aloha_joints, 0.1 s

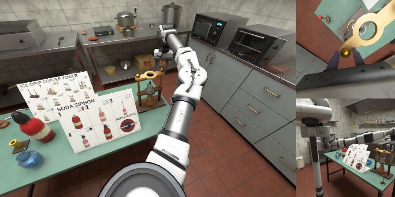R joints 38 103 -90 45 -81 99 -158, 895 -182 1079, 0 0 -100, 26 97 0, 41. Torso joints 682. Base. Head -7 46. Camera 250 -10 1475, 69 -8 -72, -12 -99 0
[0.670, 1.793, -1.574, 0.781, -1.413, 1.722, -2.755, 0.37, 0.682, 0.000, 0.000, 0.000, -0.122, 0.799]

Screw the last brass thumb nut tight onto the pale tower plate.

[0.671, 1.793, -1.574, 0.781, -1.413, 1.721, -2.755, 0.00, 0.682, 0.000, 0.000, 0.000, -0.124, 0.798]
